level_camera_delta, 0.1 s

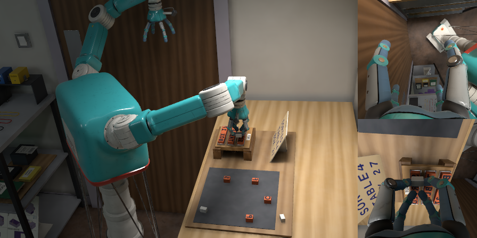R 142 961 1532, 0 100 7, -56 -6 83, 20, tips 0 -23 122, 23 0 122, 0 11 118, -11 0 118. L -165 674 1962, 0 100 0, 44 0 -90, 126, tips 0 73 123, 73 0 123, 0 -73 123, -73 0 123. Base. Camera 1092, -5 50 87, 99 11 0

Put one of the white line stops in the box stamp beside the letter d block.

R517499559500502499485t500507497i488500496m500500500r500500500 L500500500 B500500500
